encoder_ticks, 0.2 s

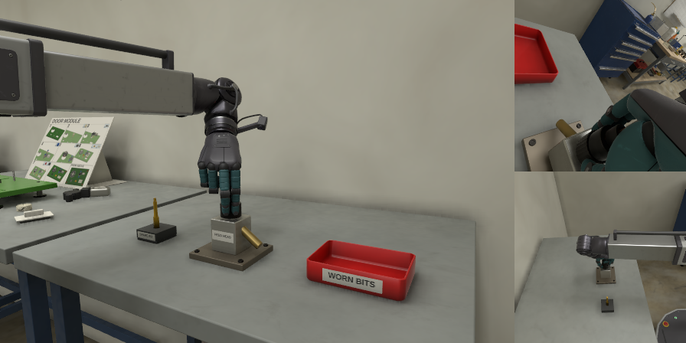R joints 10 87 230 -28 -113 130, 667 -196 99, 0 -1 -100, -81 -58 1, 32, tips 16 24 121, 23 71 123, 6 71 123, -8 30 71, -16 31 62. Torso joints 691. Base. Camera 133 -586 264, 84 52 -16, 52 -85 -2
2157,3042,230,1730,763,3524,32,16,24,121,23,71,123,6,71,123,-8,30,71,-16,31,62,691,0,0,2048

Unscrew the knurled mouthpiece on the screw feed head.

2143,3041,204,1675,844,3382,17,17,47,113,22,59,120,5,58,118,-8,29,67,-16,30,59,691,0,0,2048
